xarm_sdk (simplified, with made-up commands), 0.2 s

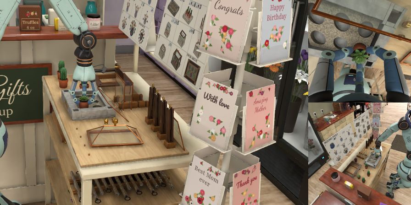R 371 48 923, 0 1 -100, -24 -97 -1, 38, tips 0 -27 146, 23 13 146, -24 13 146. Base. Camera 3 -1603 1617, 35 86 -38, 93 -35 7
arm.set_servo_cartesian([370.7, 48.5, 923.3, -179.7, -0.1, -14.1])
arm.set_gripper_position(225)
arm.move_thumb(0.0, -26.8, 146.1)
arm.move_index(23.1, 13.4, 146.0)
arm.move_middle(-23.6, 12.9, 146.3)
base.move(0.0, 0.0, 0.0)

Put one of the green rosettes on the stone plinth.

arm.set_servo_cartesian([371.2, 48.5, 918.5, -179.7, -0.2, -14.0])
arm.set_gripper_position(136)
arm.move_thumb(0.0, -14.7, 141.6)
arm.move_index(8.1, 5.2, 139.9)
arm.move_middle(-7.3, 3.8, 138.7)
base.move(-0.2, 0.2, 0.0)
